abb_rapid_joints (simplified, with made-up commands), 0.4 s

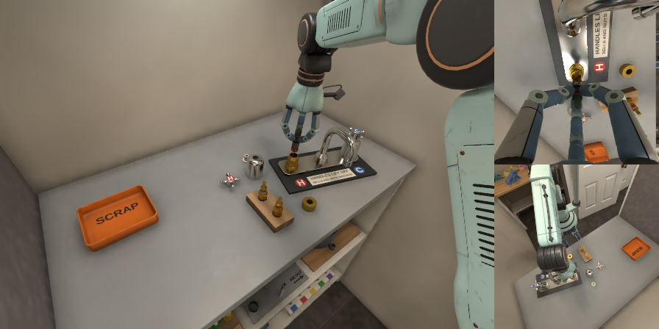R joints 25 20 80 5 70 -153, 479 -218 130, 1 0 -100, -59 81 -1, 9, tips 0 -12 145, 12 7 145, -11 6 146. Torso joints 166. Base. Camera 122 237 490, 60 -48 -64, -59 -80 5
MoveAbsJ [25.1,20.4,79.7,5.0,69.6,-152.6], v10, fine, tool0;
g_MoveTo 9.2;
Set_thumb [0.0,-11.5,145.4];
Set_index [11.9,6.6,145.4];
Set_middle [-11.1,6.1,145.9];
Set_torso [165.8];
Set_base [0.0,0.0,0.0];

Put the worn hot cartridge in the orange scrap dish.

MoveAbsJ [17.3,17.4,81.3,3.7,70.7,-139.4], v200, fine, tool0;
g_MoveTo 12.9;
Set_thumb [0.0,9.4,132.2];
Set_index [-14.6,-8.0,125.1];
Set_middle [16.2,-9.6,124.5];
